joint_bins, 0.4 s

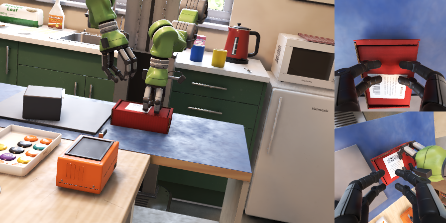R joints -14 3 51 58 66 -124 -5, 548 21 148, 8 41 -91, 34 85 41, 21, tips 19 -19 146, 18 18 146, -18 18 147, -18 -18 146. L joints -7 9 38 54 43 -123 -130, 565 135 51, 3 0 -100, 100 -1 3, 34, tips 18 25 130, 18 -25 130, -18 -24 131, -18 24 130. Torso joints 810. Base. Camera 1843 275 452, -95 -7 -29, -11 98 14

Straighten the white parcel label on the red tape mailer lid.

128 126 129 130 128 127 129 43 128 128 128 128 128 128 128 128 128 128 128 128 127 106 147 142 138 111 139 69 128 128 128 128 128 128 128 127 128 128 128 129 128 128 128 128
